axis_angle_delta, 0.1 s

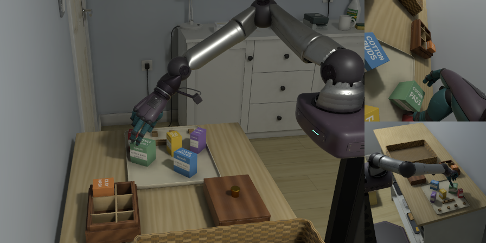R 614 -148 101, 33 -24 -91, 59 81 0, 70, tips 15 4 125, 24 89 125, 6 89 125, -10 40 66, -22 39 60. Base. Camera 681 1018 725, -15 -88 -45, -99 16 0

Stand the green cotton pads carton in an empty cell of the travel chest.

position: 0.1 0.0 -0.5; gripper: 6.8; thumb: 0.0 0.2 0.0; index: 0.0 -0.2 0.0; middle: 0.0 -0.2 0.0; ring: 0.0 0.0 0.0; little: 0.0 0.0 0.0
